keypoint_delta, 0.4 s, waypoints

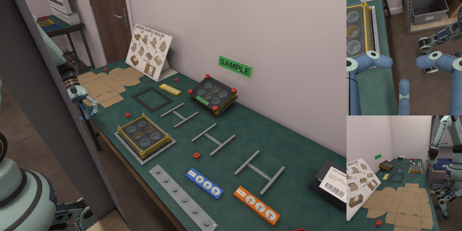R -396 559 648, 38 72 -58, -91 39 -12, 41, tips 0 -28 133, 25 14 133, -25 14 133. Base. Camera 694, -2 65 76, 100 4 0

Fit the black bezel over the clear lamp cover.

R624492554421560522428536573i500501500m500500500
